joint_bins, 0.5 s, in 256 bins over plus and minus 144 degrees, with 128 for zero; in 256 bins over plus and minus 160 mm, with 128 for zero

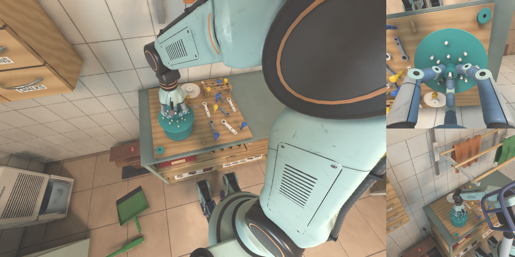R joints -25 10 101 -6 60 -24, 400 185 142, -3 -1 -100, 61 79 -3, 22, tips 0 -19 146, 16 9 146, -17 9 146. Torso joints 124. Base. Camera 54 194 596, 48 -12 -87, -25 -97 0

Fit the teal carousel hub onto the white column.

128 128 129 128 127 127 12 128 129 127 128 128 128 128 128 128 128 128 128 128
